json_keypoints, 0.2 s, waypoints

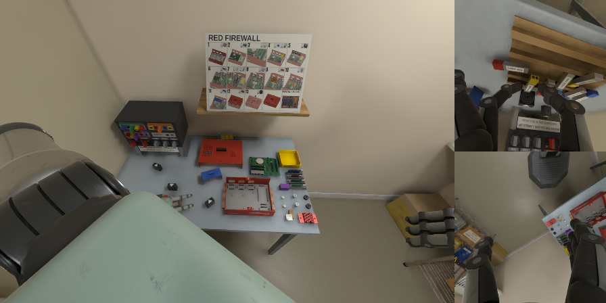R 384 -271 1329, 0 0 -100, 0 100 0, 126, tips 0 -75 145, 23 74 147, 0 74 147, -23 74 147. L 226 445 901, 39 31 -87, -68 73 -5, 25, tips 0 22 145, 23 -102 129, 0 -21 147, -23 -102 129. Base. Camera 117 44 1656, 53 36 -76, 56 -83 0
{"right": {"points": [384.5, -270.7, 1449.0, 383.9, -343.8, 1329.1, 383.9, -197.7, 1329.0], "thumb": [0.0, -75.3, 145.1], "index": [23.0, 73.6, 146.7], "middle": [0.0, 73.6, 146.7], "ring": [-23.0, 73.6, 146.7]}, "left": {"points": [178.6, 407.4, 1005.2, 210.2, 461.0, 900.1, 241.1, 428.1, 902.3], "thumb": [0.0, 22.3, 145.2], "index": [23.0, -102.1, 129.4], "middle": [0.0, -20.6, 146.5], "ring": [-23.0, -102.4, 129.3]}, "base": [0.0, 0.0, 0.000]}

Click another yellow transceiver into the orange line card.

{"right": {"points": [384.0, -271.0, 1449.1, 383.5, -344.1, 1329.1, 383.6, -198.0, 1329.0]}, "left": {"points": [178.9, 407.3, 1002.2, 210.4, 460.8, 897.1, 241.3, 427.9, 899.3], "thumb": [0.0, 22.1, 145.3], "index": [23.0, -102.1, 129.3], "middle": [0.0, -20.5, 146.6], "ring": [-23.0, -103.0, 128.6]}, "base": [-0.1, 0.1, 0.000]}
